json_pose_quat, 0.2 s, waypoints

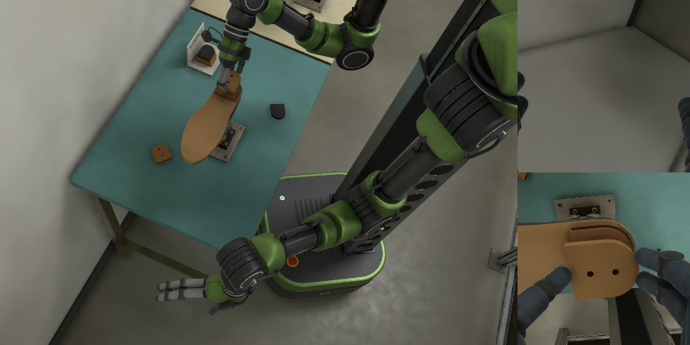R 408 -174 268, -1 -1 -100, -50 -86 1, 55, tips 0 -37 145, 12 35 147, -12 35 147. L 554 389 218, 67 1 -74, -72 22 -65, 126, tips 0 75 145, 12 -74 147, -12 -74 147. Base. Camera 550 600 1293, -16 -43 -89, -99 13 11
{"right": {"position": [0.408, -0.174, 0.268], "rotation": [0.006, 0.966, -0.260, -0.004], "gripper": 0.055, "thumb": [0.000, -0.037, 0.145], "index": [0.012, 0.035, 0.147], "middle": [-0.012, 0.035, 0.147]}, "left": {"position": [0.554, 0.389, 0.218], "rotation": [0.285, -0.583, 0.728, -0.221], "gripper": 0.126, "thumb": [0.000, 0.075, 0.145], "index": [0.012, -0.074, 0.147], "middle": [-0.012, -0.074, 0.147]}, "base": [0.000, 0.000, 0.000]}

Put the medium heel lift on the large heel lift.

{"right": {"position": [0.410, -0.173, 0.262], "rotation": [-0.001, 0.964, -0.264, 0.000], "gripper": 0.040, "thumb": [0.000, -0.032, 0.144], "index": [0.012, 0.031, 0.146], "middle": [-0.012, 0.031, 0.146]}, "left": {"position": [0.553, 0.388, 0.218], "rotation": [0.284, -0.583, 0.729, -0.219]}, "base": [0.000, 0.000, 0.001]}
